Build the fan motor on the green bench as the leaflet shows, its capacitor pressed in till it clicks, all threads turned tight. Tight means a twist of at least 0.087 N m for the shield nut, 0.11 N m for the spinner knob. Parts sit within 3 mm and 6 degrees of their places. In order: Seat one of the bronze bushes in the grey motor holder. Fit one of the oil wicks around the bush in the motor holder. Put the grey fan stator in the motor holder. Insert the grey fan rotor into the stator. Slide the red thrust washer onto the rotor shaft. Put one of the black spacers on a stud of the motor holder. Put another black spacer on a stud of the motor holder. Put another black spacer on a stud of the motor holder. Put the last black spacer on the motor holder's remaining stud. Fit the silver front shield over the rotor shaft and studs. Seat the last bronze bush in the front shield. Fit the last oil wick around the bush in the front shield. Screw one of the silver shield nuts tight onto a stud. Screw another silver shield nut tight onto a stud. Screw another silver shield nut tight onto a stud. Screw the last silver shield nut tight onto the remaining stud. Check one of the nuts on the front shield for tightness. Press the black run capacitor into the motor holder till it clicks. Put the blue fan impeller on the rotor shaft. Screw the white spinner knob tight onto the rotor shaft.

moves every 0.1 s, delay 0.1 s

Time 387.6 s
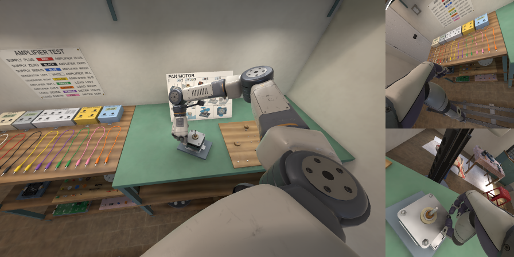C547 R491631353509600504508503400004t518533606i518560608m507544567r490542558l478541553e552554351 L370555238500600500559500419096t515512623i521394624m504394625r487393622l472396602e385549147

R502501500494433497500m499500505l500500503e459494499
R502501501494434497500t500499501m500499504r500501503l500500503
R501501500495438497500m500500502r500500502
R501501500496458498500r500500502
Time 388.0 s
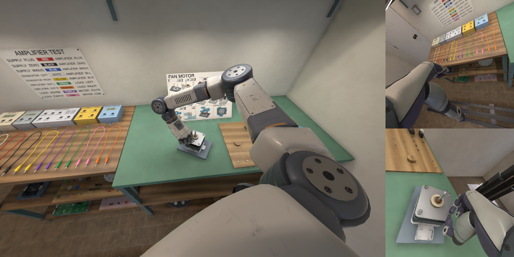C547 R492632353509600503580495441004t518534606i518561608m506544573r490541564l478540558e537553352 L370556238500600500559500419096t515512623i521394624m504394625r487393622l472396602e385549147

R500500500499481499500m500500501
R501500501500496499500l500500501
hold
hold
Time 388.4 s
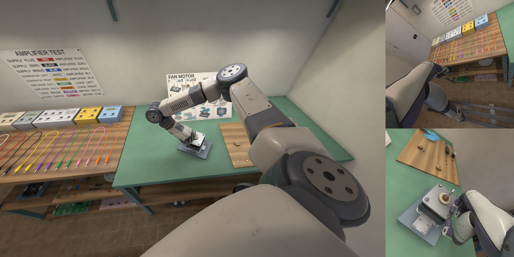C547 R492632353509600504596492474005t518533607i518561608m506543574r490541565l478539559e534552351 L370556238500600500559500419096t515512623i521394624m504394625r487393622l472396602e385549147

Rt500505500i501495500
hold
Ri501495500
R500500500500502500500t500498499i500495499
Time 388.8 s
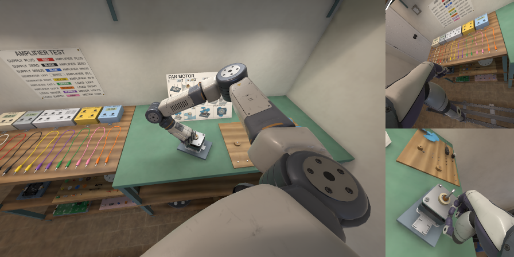C547 R492632353510599503596491474000t517536607i519558608m506543574r490541566l478539560e534552351 L370556238500600500559500419096t515512623i521394624m504394625r487393622l472396602e385549147

R500500500501506500500t500499498i500498498e500499501
R500501500501513501500t501503497i501495497m500500498r500500498l501500498
R499500500503527501500t501508496i501493496m500500497r500500497
R499500500504541502500m500500497l501501497e512505501 Le501500500
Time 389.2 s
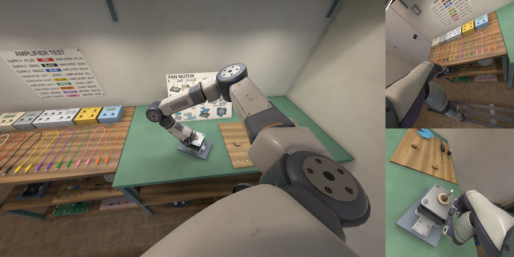C547 R492632353510599503593492464000t518535606i519556608m506543573r490541565l479539559e534552352 L370556238500600500559500419096t515512623i521394624m504394625r487393622l472396602e385549146

R498500500505553502500t501508497i502492496m500500497r500500497l501500497
R498501501506560502500t501509496m500500497r500500497e528504501
R498501501506564502500m500500497l500500498
R499501501506564502500t500508496m500500497r500500497l500500498e544500498
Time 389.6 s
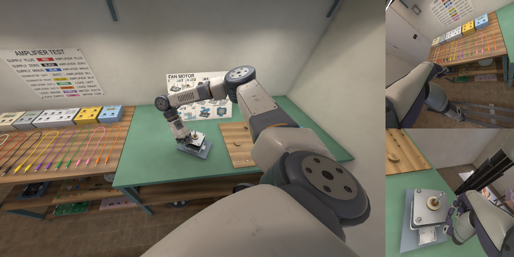C547 R491632353510599504548499412000t518535606i520556608m507544569r490540561l479539556e541554352 L370556238500600500559500419096t515512623i521394624m504394625r487393622l472396602e385549146

R500501502506564503500i500491495m500500497l500500498
R500501502506563503500
R500501501506560502500m500500497r500501498l500501498e554496489
R500501501505552502500
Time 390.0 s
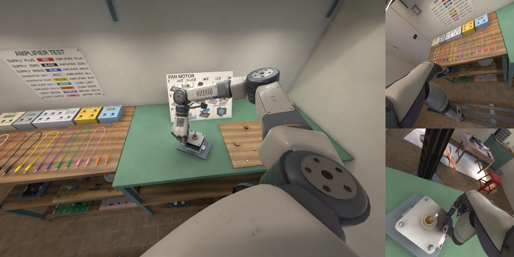C547 R491632353510599503467507406000t518535606i519556608m507544566r490540559l479539553e559555350 L370556238500600500559500419096t515512623i521394624m504394625r487393622l472396602e385549146

R500501501503533502500
R500501500502515501500m500501498r499501498l500501499
hold
hold
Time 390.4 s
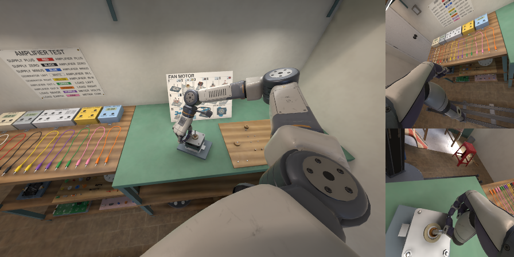C547 R491632354510599503433509426000t517535606i519556608m507544563r490542557l478541552e571553347 L370556238500600500559500419096t515512623i521394624m504394625r487393622l472396602e385549147

hold
R500501500500499500500t501504498i501496498
R500500500499496500500t500501500i500499500
R500500499498481500500t500498500i500502500
R500500499497463499500t500496501i500503500e467501510
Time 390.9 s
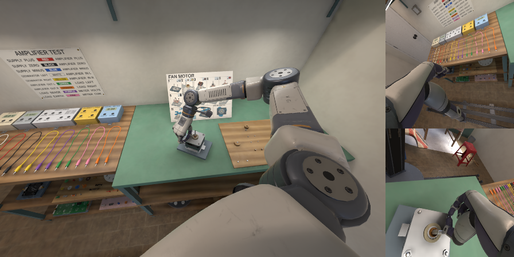C547 R491632354510599503434509425000t518535606i519556608m507545563r490542556l478541551e571553347 L370556238500600500559500419096t515512623i521394624m504394625r487393622l472396602e385549146

R500500499495447498500
R500499499494439498500t500498500i499503500m500500501r500500501l500500501e446501511
R500499498493435498500t500501500i499503500m500499505r500499504l501498503
R501498499494434498500m500498507l501498505e448499505
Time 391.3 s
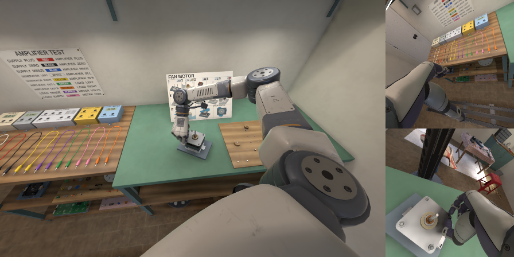C547 R491632353509600504487505401005t517531607i518559608m507545563r490542556l478541551e556554350 L370556238500600500559500419096t515512623i521394624m504394625r487393622l472396602e385549146

R501499499494432497500i500501500m500499509r500499507l500499503
R501500500494432497500l500500502e459494500
R501502500494433497500m500501504r500500504l500500502
R501501500495438497500r500500502e477492499
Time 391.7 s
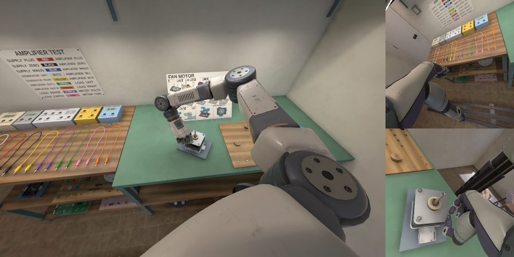C547 R492632353509600503567496426004t517533607i518561608m507543572r490540563l478539556e540554352 L370556238500600500559500419096t515512623i521394624m504394625r487393622l472396602e385549146

R501501500497457498500m500500502r500500502 Le498501501
R501500500l501500502
hold
hold
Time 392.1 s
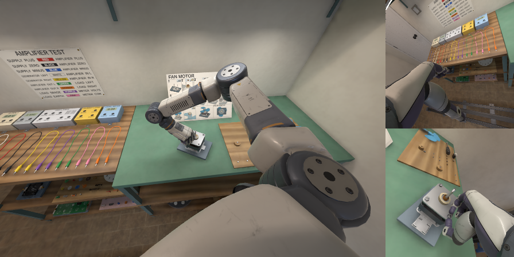C547 R492632353509600504597492476004t517533607i518561608m507543574r490540566l478539558e534552352 L370556238500600500559500419096t515512623i521394624m504394625r487393622l472396602e385549147

Rl500500501
Rt500502500i500497500
Rt500505500i500495500
Ri501495500
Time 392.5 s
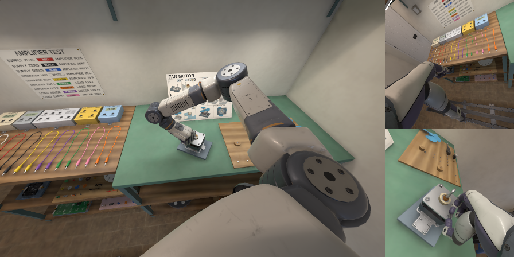C547 R492632353509599504597492476003t517534607i518560608m507543574r490540566l478539559e534552351 L370556238500600500559500419096t515512623i521394624m504394625r487393622l472396602e385549147

Ri501494500
Rt500498499i500499499
R500500500500504500500t501502497i501496497m500500498r500500499l501500499
R500501500501510500500t501506496i501493495m500500497r500500497l501500497
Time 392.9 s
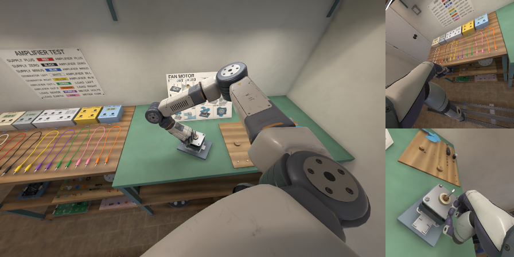C547 R492632353510599504597492476000t517535607i519556609m507543574r490540566l478539559e534552352 L370556238500600500559500419096t515512623i521394624m504394625r487393622l472396602e385549147

R499501500502524501500t501508496e504502501
R499500500504538501500t501508496i502491495m500500497r500500497
R499500500505551502500m500500497r500500497l501501498
R499501501506559502500m500500497l501501498e527505501
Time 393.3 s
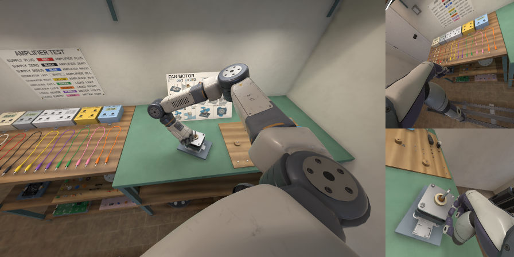C547 R492632353510599504583494444000t518535606i519556608m507543571r490540563l479539556e535553352 L370556238500600500559500419096t515512623i521394624m504394625r487393622l472396602e385549147

R499501501506564503500m500500497r500500497l500501498
R499501502506565502500
R499501502506565503500m500500497r500501497l500500498e550501496
R500501502506566502500
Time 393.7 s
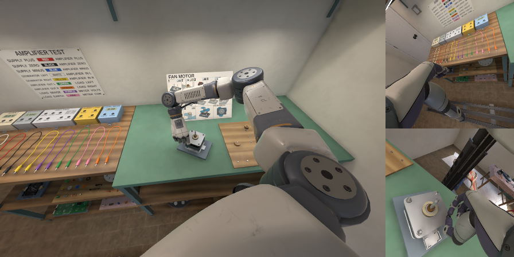C547 R491632353510599504515502401000t518535606i520556608m507543567r490540560l479540554e547555352 L370556238500600500559500419096t515512623i521394624m504394625r487393622l472396602e385550147

R500500502506562502500i500492496m500500497r500501497l500501498e554494490
R501500501505557502500
R500500501504540502500
R500500500502520502500m500501498r500501499l500501499
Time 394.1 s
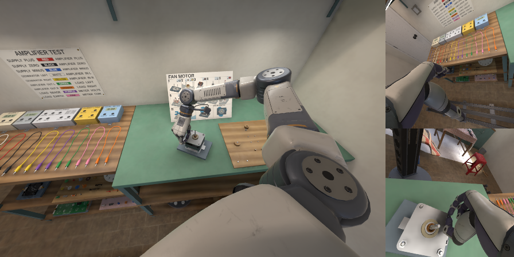C547 R491632354511599503441509420000t518535606i520555608m507543564r490541557l478541552e566553348 L370556238500600500559500419096t515512623i521394624m504394625r487393622l472396602e385549147

hold
hold
hold
Rt501506497i501495497
R500500500500497500500t500501499i500499499
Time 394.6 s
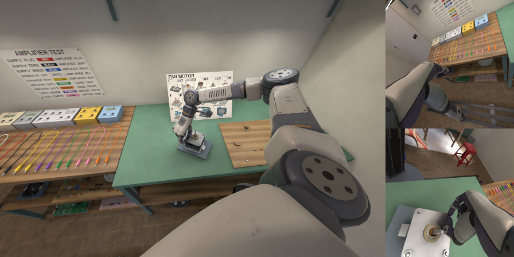C547 R491632354509600503433509426000t518535606i519555608m507544563r490542556l478542551e571553347 L370556238500600500559500419096t515512623i521394624m504394625r487393622l472396602e385549147

R500500499499482499500t500498500i500502500
R501500499497464499500t500496501i500504500e468500510
R500500498495448498500i500503500
R500499499494439498500t500499500i499504500m500499503r500499502l500499502
